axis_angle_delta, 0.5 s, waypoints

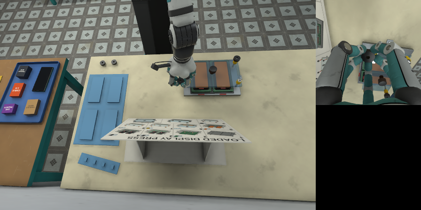R 553 134 118, 0 -1 -100, -70 71 -1, 23, tips 0 -20 146, 20 -6 146, 11 15 146, -12 16 146, -19 -6 147. Base. Camera 930 109 739, -39 -10 -92, -3 99 -10

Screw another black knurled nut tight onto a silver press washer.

position: -2.4 3.3 -0.6; rotation: 0.02 0.02 1.00 15.9; gripper: 0.8; thumb: 0.0 0.7 -0.3; index: -1.2 0.2 -0.6; middle: -0.5 -0.7 -0.4; ring: 0.6 -0.8 -0.5; little: 1.2 0.1 -0.6
base: 0.0 0.0 0.0
